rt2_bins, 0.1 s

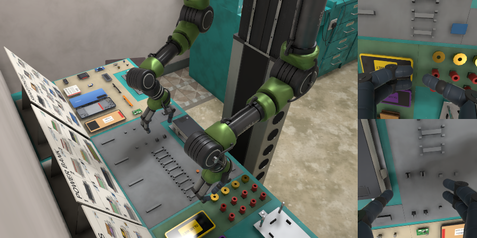R 272 -123 875, 6 2 -100, 100 -1 6, 84, tips 0 -50 146, 12 51 146, -12 51 147. L 312 244 883, 12 0 -99, -99 2 -12, 14, tips 0 16 130, 12 -15 131, -12 -15 131. Base. Camera 695 623 1670, -42 -61 -67, -83 56 2

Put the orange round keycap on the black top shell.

0 139 113 129 128 126 129 85 128 128 128 128 128 128 128 128 128 123 117 126 132 132 97 227 128 128 128 128 128 128 128 128 128 128 128 128
